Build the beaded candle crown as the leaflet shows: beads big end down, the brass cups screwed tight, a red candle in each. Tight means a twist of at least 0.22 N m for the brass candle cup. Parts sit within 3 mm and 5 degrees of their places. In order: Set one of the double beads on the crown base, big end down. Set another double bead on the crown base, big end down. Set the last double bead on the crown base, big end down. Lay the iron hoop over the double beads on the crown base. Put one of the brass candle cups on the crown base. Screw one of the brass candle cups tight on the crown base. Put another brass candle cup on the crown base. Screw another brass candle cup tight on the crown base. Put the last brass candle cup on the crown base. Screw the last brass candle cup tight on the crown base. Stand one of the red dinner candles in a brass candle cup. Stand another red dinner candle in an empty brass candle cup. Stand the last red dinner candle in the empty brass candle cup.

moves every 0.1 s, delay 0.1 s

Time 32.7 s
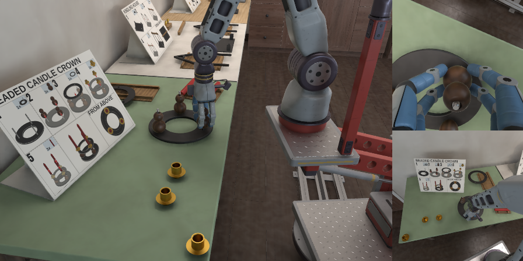C531 R505642516501600502523501403032t519476647i518524647m482524647r482475646e554498519

R487450504500501500500t500490500i500510500m500510500r500489501
R476453510500504499500t499489500i500511500m500511500r500488501
R466460516501507499500t499490500i500511500m500511500r500488500
R457468521501509499500t500490500i500511500m500511500r500489500
R455473524501509500500t500490500i500511500m500511500r500489500
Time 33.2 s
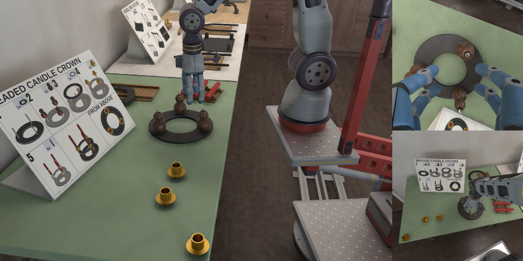C531 R492620522501600502515502401063t518460647i518539647m482539647r482459647e563496521

R452480527500510500500t500489500i500511500m500511500r500488500
R453483528500510500500t500489500i500512500m500512500r500488500
R452487530501510500500t500489500i500512500m500512500r500488500
R452489531501510501500r500493500
R452492532501510501500r500498500
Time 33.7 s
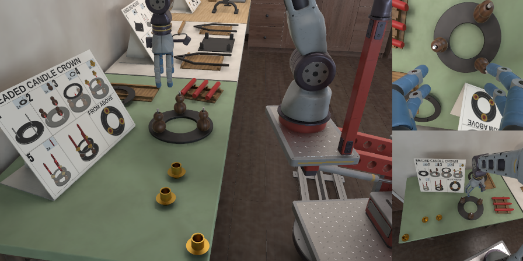C531 R470612535502600502499502400095t518444647i518555647m482556647r482443647e551499525

R453495533501510500500
R453499534501509500500
R453502535501509500500
R454505535500508501500
R455509535500506501500
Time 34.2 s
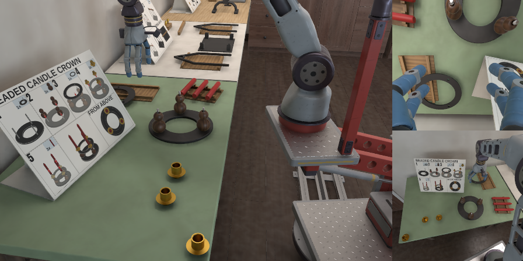C531 R443611553503600502481503402099t518442647i518558647m482558647r482442647e528513534

R456513535501504500500
R457517535
R459520534
R462523533
R465527530
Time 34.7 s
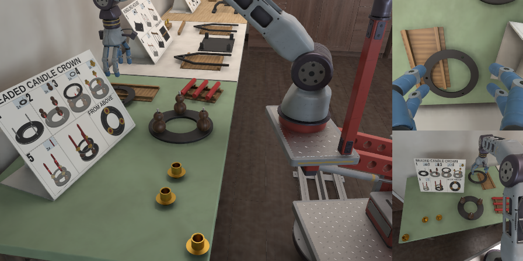C531 R424618569504600503478503403099t518442647i518558647m482558647r482442647e512530543

R469530529
R475528523
R482524516
R491514508
R497506503501500500500
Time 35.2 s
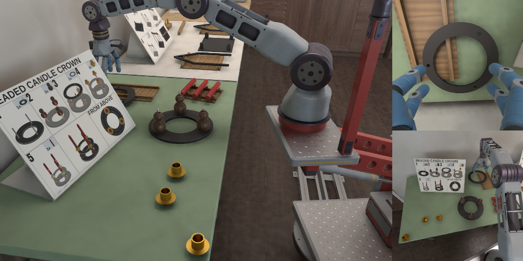C531 R411632581504600503478504403099t518442647i518558647m482558647r482442647e498555551

hold
hold
R500511498
R499523497
R499534495500500499500
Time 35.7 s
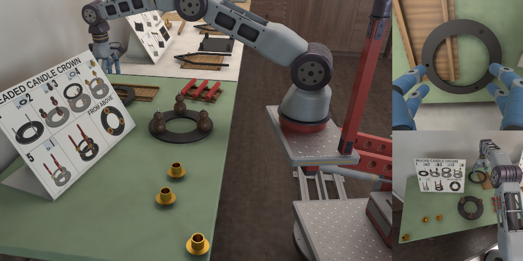C531 R410637580504600504478504403099t518442647i518558647m482558647r482442647e497556551

R500535495
R500531497499500499500
R500524499
R500520500
R501517500
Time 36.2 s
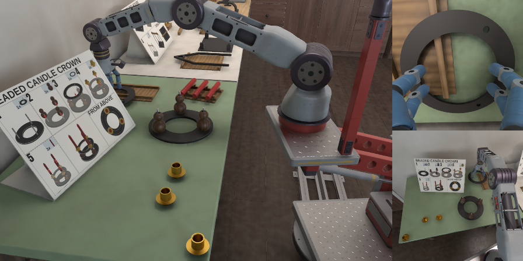C531 R411651579505600503478504403099t518442647i518558647m482558647r482442647e494562551

R501510500
hold
R500501500
hold
Rt500493500i500507500m500506500r500494500
Rm500505501r500494501
Rt500493500i500507500m500505501
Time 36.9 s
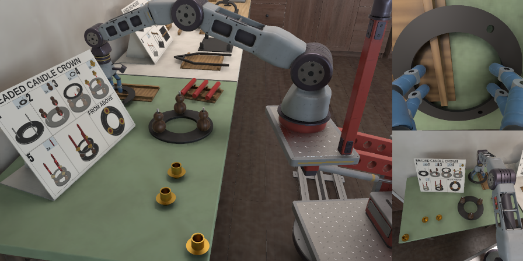C531 R411653579505600503478504403103t518440647i518560647m482559647r482441647e494563551

Rt500493500i500508499m500505501r500494500
Rt500494500i500510498m500507500r500492499
Rt500493499i500514497m500511498r500489498
Rt500489497i500518494m500517494r500485495
Rt500485495i500521492m500520492r500481492
Rt500482493m500519493r500482493
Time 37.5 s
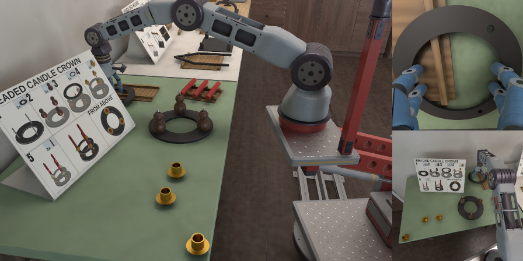C531 R411653579505600502478504403109t518437648i518562648m482562649r482437649e494563551

Rt500479492m500520492
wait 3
R500491500
R501479500
R506467497
R512463493501502500500
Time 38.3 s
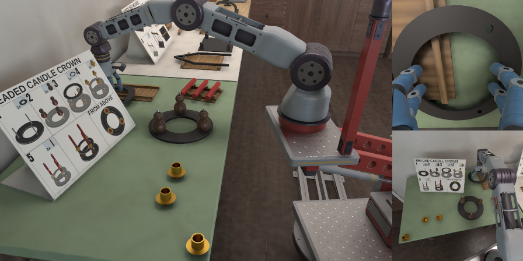C531 R411648579505600503478504403109t518436648i518561648m482561649r482436649e496559551

R519466489500506501500
R523470486500510501500
R526475485500514501500
R523479486500516501500
R515486491500511501500
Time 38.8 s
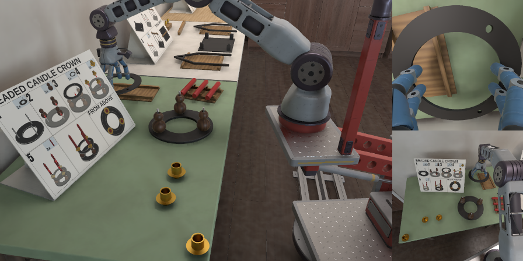C531 R422634573504600502462504407109t518436648i518561648m482561649r482436649e506538546

hold
hold
hold
R513488492500512501500
R527480483500524502500
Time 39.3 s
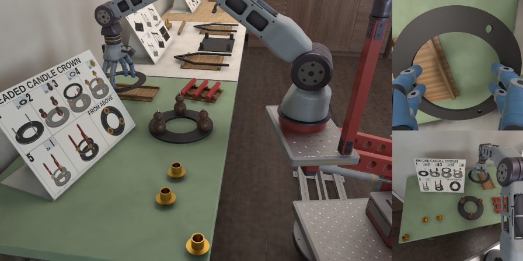C531 R424632571503600502456503410109t518436648i518561648m482561649r482436649e507536546

R537474476500531503500
R539480474500533502500
R541482471501534502500
R540487468501534501500
R540492466501534501500
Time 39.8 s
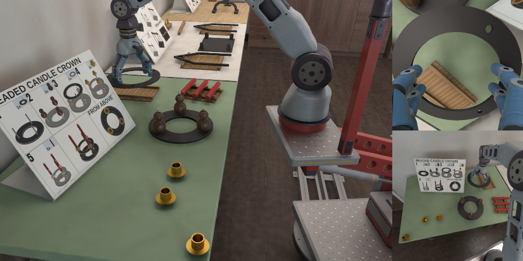C531 R443623558500600503414501449109t518436648i518561648m482561649r482436648e526514536

R540496466501534501500
R540498466501533501500
R539500466501533501500
R539501465500534500500
R539501464500533500500
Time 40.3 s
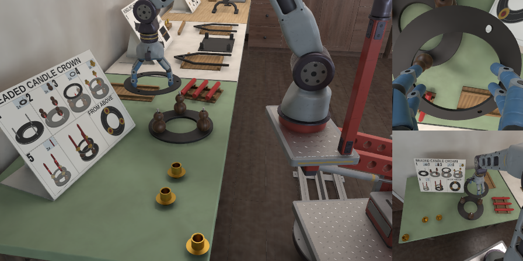C531 R464622541500600505400499507109t518436648i518561648m482561649r482436649e542504527

R538501465500527500500
R538500466500521500500
R532499472500513499500
R525497480500506499500
R513497489
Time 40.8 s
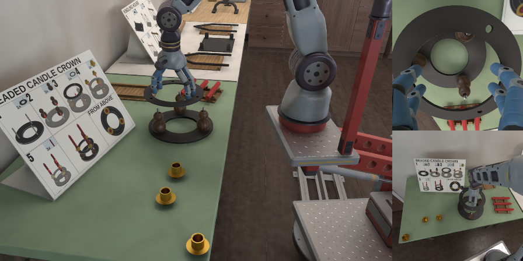C531 R482623525502600505410499545109t518436648i518561648m482561649r482435648e554498521

hold
hold
hold
R500506504499500500500
R501514507498500499500
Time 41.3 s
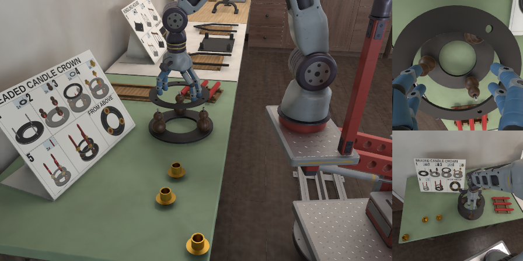C531 R484623523502600505411499545109t518436648i518561648m482561649r482435648e554498521

R501517508
R501513505
R501509503
R501507502
R500506501
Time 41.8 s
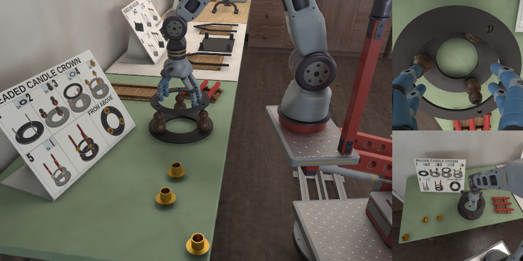C531 R485630526503600503411501545109t518436648i518561648m482561649r482435648e549500522

R500505500
R500508500499500500500
R500509500
R500505500
hold
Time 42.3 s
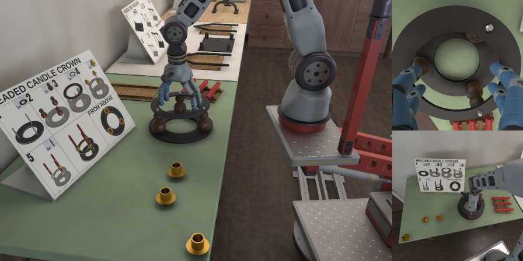C531 R485635526503600503411501545109t518435648i518560648m482561649r482435648e546501523

hold
Rt500500499i500504498m500504498r500497498
Rt500504499i500500498m500501498r500500498
Rt500507499i500497498m500497498r500504498
Rt500510499i500493499m500494499r500507499
R500499500t500510500i500491500m500491500r500509500
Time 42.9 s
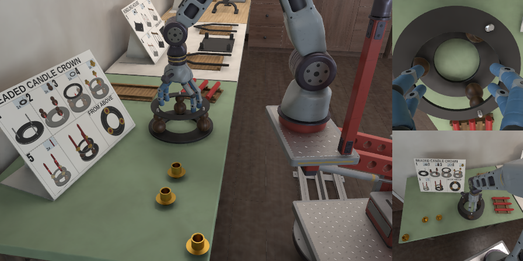C531 R485634526502600503411501545101t518441647i518558647m482559647r482438647e546501523

R500487500t500508500i500489500m500490500r500510500
R500475497t500506500i500489500m500489500r500511500
R500469482t500504500i500489500m500489500r500511500
R499474465t500505500i500489500m500489500r500511500
R499483452t500506500i500489500m500489500r500511500
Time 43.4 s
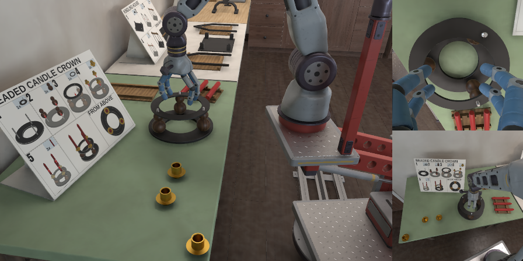C531 R485624519502600503411501545071t518453647i518541647m482542647r482456647e554498520

R499496446500499500500t500508500i500488500m500488500r500512500
R500507444499494500500t500508500i500489500m500488500r500512500
R500513445499486501500t500509500i500495500m500495500r500511500
R501515446498475501500t500509500i500496500m500495500r500505500
R502515445498466501500t500510500r500504500
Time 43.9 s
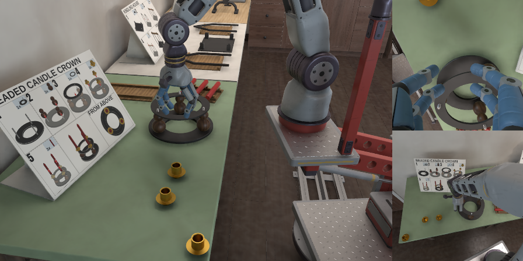C531 R485626495501600503406500533047t518465647i518528647m482529647r482471647e552499512

R502515445497462500500t500507498i500488497m500487497r500512497
R501515444498462500500t500521493i500468487m500468487r500533487
R501514445498463500500t500501500i500502500m500502500r500499500
R501513447499465500500i500512504r500488504
R500511456499476500500
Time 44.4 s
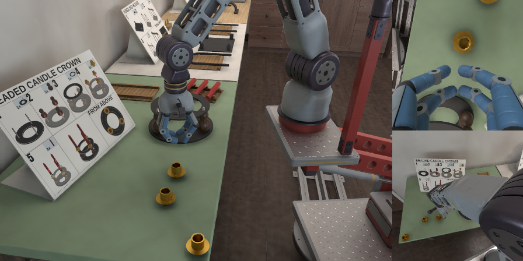C531 R486633464500600501407500463026t518476645i518519645m482519645r482481645e545505497

R500510467499487500500t500498501
R501506483
hold
hold
hold
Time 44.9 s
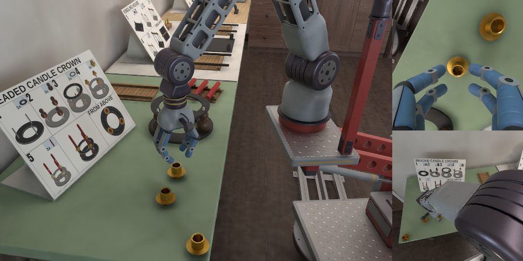C531 R486636455500600500412500453035t518474646i518525647m482526646r482474647e543508492

R499514501t500501500i500498500m500499500r500502500
R499528501t500504500i500495500m500496500r500505500
R499534501t500504500i500495500r500505500
R500527500t500504500i500495500m500496500r500505500
R500517500t500504500i500495500m500496500r500505500
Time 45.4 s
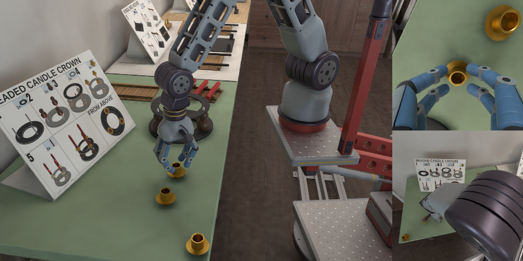C531 R485648456500600500412500453026t518479646i518520647m482522646r482479647e537512488

Rt500504500i500495500m500496500r500505500
Rt500504500i500495500m500496500r500505500
Rt500504500i500495500m500496500r500505500
Rt500504500i500495500m500496500r500505500
Rt500504500i500495500m500496500r500505500
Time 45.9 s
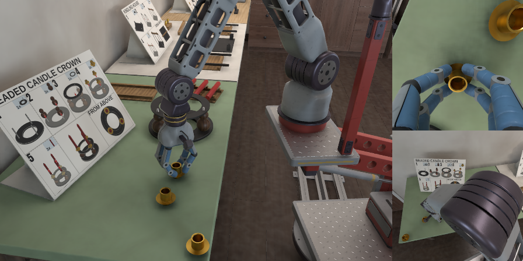C531 R485649456500600500412500453013t518485646i518514647m482517646r482486647e536513488

Rt500504501i500495500m500496501r500506500
Rt500504501i500495500m500496501r500506500
Rt500505500i500494500m500495500r500506500
Rt500506499m500494499r500506499
R500499500t500502499i500496498m500496498r500505498
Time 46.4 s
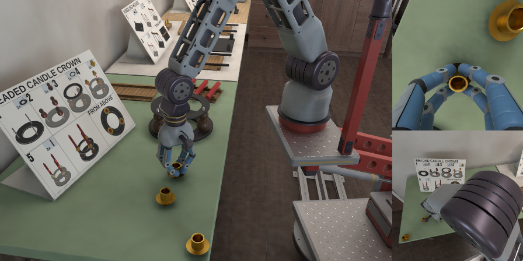C531 R485649456500600500412500453001t518491647i518508648m482512647r482491648e536513488

R500489501t500504497i500492495m500492496r500509495
R499476503500497500500t500504498
R495465511500487500500t500505498i500492497r500509496
R492463520500476500500m500493498
R491467524500466500500
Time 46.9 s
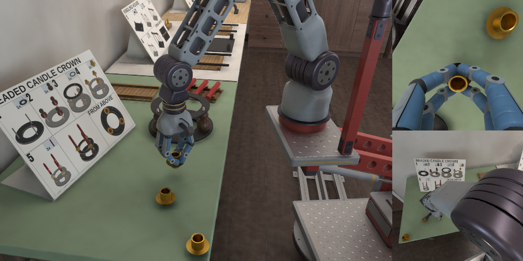C531 R484639458500600500418500443000t519492646i518507647m482510646r482492647e540509491

R491474523501461500500
R491481521501461500500
R493485519501466500500
R496491512500478500500
hold
